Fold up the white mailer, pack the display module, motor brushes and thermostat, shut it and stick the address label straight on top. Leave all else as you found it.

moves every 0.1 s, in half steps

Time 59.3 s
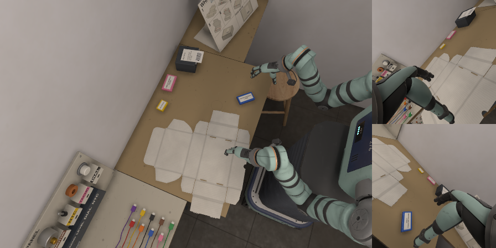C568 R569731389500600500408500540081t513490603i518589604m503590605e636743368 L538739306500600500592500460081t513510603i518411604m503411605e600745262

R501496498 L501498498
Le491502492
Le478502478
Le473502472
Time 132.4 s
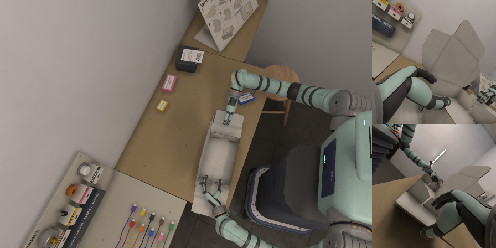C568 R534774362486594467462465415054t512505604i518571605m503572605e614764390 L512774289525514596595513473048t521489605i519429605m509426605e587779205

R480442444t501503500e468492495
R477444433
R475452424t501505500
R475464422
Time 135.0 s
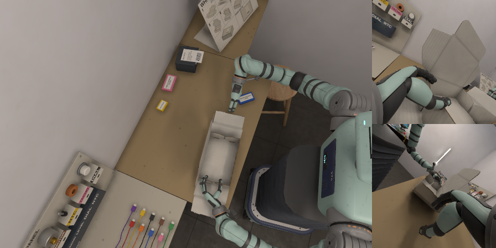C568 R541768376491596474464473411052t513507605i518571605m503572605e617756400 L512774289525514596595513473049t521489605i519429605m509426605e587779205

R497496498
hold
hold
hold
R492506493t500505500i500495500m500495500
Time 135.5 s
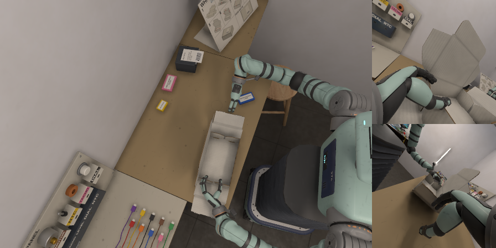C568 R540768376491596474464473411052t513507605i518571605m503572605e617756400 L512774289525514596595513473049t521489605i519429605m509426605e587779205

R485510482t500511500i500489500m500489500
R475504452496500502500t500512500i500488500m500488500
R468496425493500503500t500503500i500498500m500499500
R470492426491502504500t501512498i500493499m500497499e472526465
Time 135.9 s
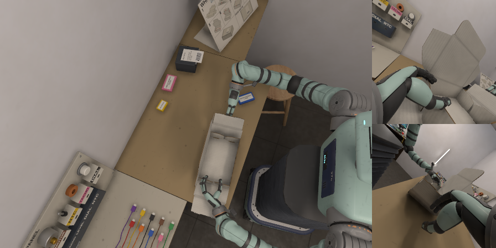C568 R536769367490595472464470412032t513517605i518561605m503562605e613759396 L512774289525514596595513473049t521489605i519429605m509426605e587779205

R473488437488502504500t502522494i499486497m500493498e477524465
R474486438487500506500t503529490i499480495m500488497e478520466
R475486433487500506500t502523491i499484495m500489497e478520463
R476494434485498505500t498486504i501508502m500502501e481524458
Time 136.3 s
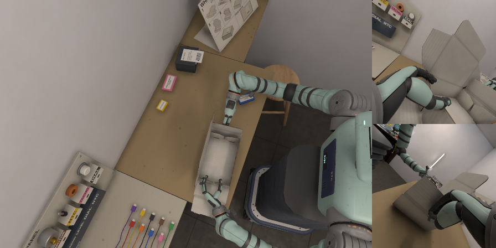C568 R531766352486592463465461415000t515540598i517547602m503553603e608764388 L512774289525514596595513473049t521489605i519429605m509426605e587779205

R478504440484496507500i501511503m500506503
R482512452488494504500m500509504
R487514467495492501500m500508503
R489516475509490496500i500505501
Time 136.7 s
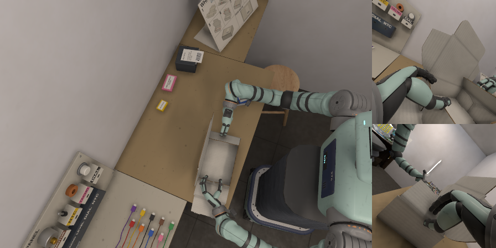C568 R528768343485588455469453418020t512523604i518554604m503556605e605767381 L512774289525514596595513473049t521489605i519429605m509426605e587779205

R492518479526492495500i500506501
R494522482541498501500i500505501
R499526486550504514500i500501500
R502530489556506527500i500499500m500504501e515520483
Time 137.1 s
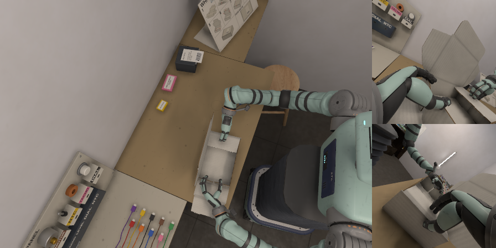C568 R527772339482596480472475407028t512520604i518560605m503560605e602766381 L512774289525514596595513473049t521489605i519429605m509426605e587779205

R503534490555506536500i500498500e527534470
R504534493551504540500m500499500e542540465
R503534495544502543500t501505499m500497499
R505532496537498543500t501509498i500496499m500495498 L500516500
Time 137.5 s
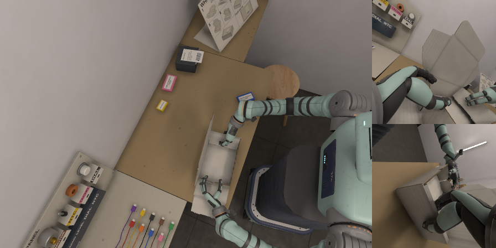C568 R527778338458590512472500404030t512519605i518560605m503561606e610774374 L512774288525514596595513473050t521489605i519428605m509426605e587779205

R505526499530498539500t501510498i500495499
R502516501519498523500t502511498m500497499
Rt502511498i500496499
Rt502511498i500496499m500498500
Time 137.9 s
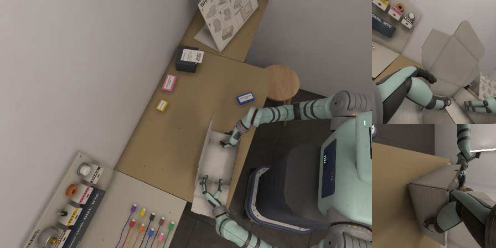C568 R527782339439574526472511404023t512522604i517557605m504557604e618778370 L513774289525514596595513473050t521489605i519428605m509425605e586779205

R497502498500500500500t502511498i500495499m500498500
Rt502509498i500497500m500499500
Rt502510498 L498514499
R496502502501500498500t503515496i500494499m500498500 L499506497
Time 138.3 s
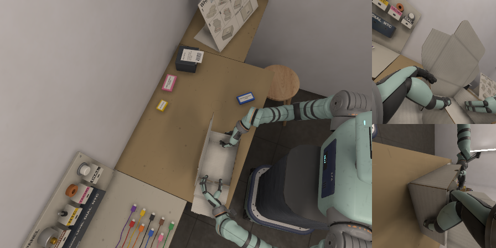C568 R527782339438574526472511404021t512522604i518556605m504555604e619778370 L513774289525514596595513473050t521489605i519428605m509425605e586779205

R494500506t503516495i500493498m500498499 L499498497
R494498506t503518495i500491497m500496499 L497494498
R498498503t502517495i500491497m500496499 L499492497
R502498504t501515495 L501494498m497501500
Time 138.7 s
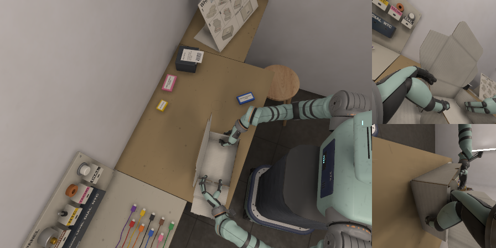C568 R526782340439575526472511405008t513530602i518551604m504552603e618777371 L512772289525514596596512473053t514493605i518428605m505426605e586778204

R504498505t501513496i499492498m500497500
Rt501512495i499491497m500496499
Rt501511496 L505500499t500497500i499501500m499502500
Rt501511496i500489496m500495498 Lt500496500i499502500m499503500
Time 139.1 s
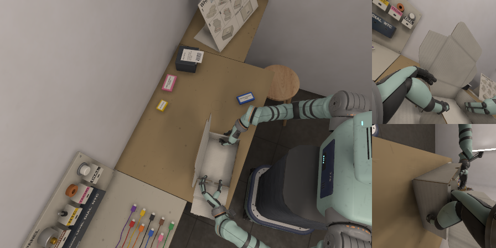C568 R526782340439575526472511405005t513533602i517551604m503551604e618777372 L512772288525514596596511473054t513493605i518428605m505426605e586778203

Rm500495498 Lt500496500
Rt501512496m500495498 Lt499498500i500501500
Lt499501500m499502500
Li500499500
Lt500502500m499501500
R503500502t501513495i499490497m501494498 Lt500502500i500498500
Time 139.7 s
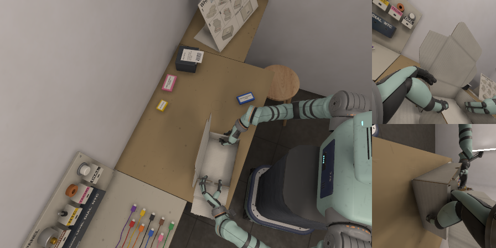C568 R526782340439575526472511405004t513533603i518550604m503550604e618777372 L512772288525514596596511473051t513491605i517429605m505426605e586778203

R503504502495500501500t501512495i499491497
R505510503489500503500t501511496 Lt499502499
R505514503492500502500t501509497i499492498m500495498
R503518502t502507498i499493498
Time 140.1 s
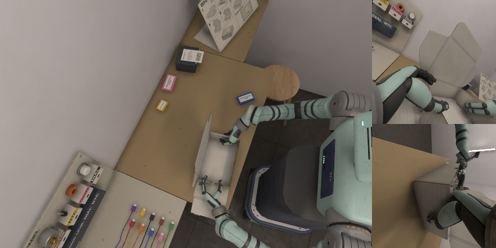C568 R527783340438575522472506404004t511533603i518550604m504550604e621778372 L512772288525514596596511473053t513492604i517428605m505426605e586778203

R503518502t503506498m500496498
R502516504t503506498i500495498
R501518505500500500500
R501520505t503508497i500496499m500499500e512506488
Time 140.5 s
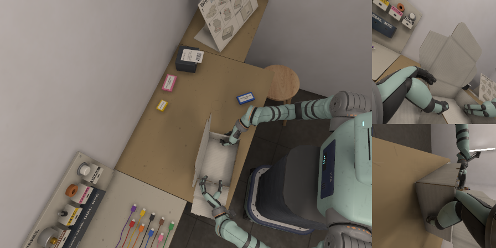C568 R527784340438576522472505404005t511531603i517549604m504549603e622778371 L512772288525514596596511473053t513492604i517428605m505426605e586778203

R501520505i500497499 Lt499502500
R501522505i500496499
Rt503508498
R500520507
